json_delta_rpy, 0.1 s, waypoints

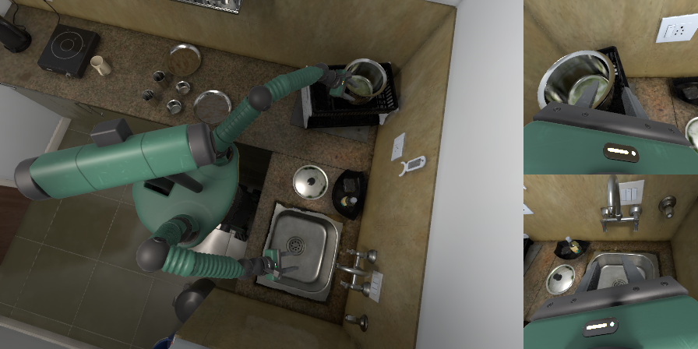R 563 -131 370, 70 31 -64, 41 -91 0, 48. L 561 707 376, 71 30 -64, 8 -93 -35, 52. Base. Camera 396 -47 1445, -9 19 -98, 93 37 -1

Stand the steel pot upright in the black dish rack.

{"right": {"position": {"x": 0.1, "y": 0.1, "z": 0.1}, "rotation": {"roll": 0.3, "pitch": -0.2, "yaw": 0.3}}, "left": {"position": {"x": -33.2, "y": -13.9, "z": 29.5}, "rotation": {"roll": -0.6, "pitch": 0.4, "yaw": -0.1}}}
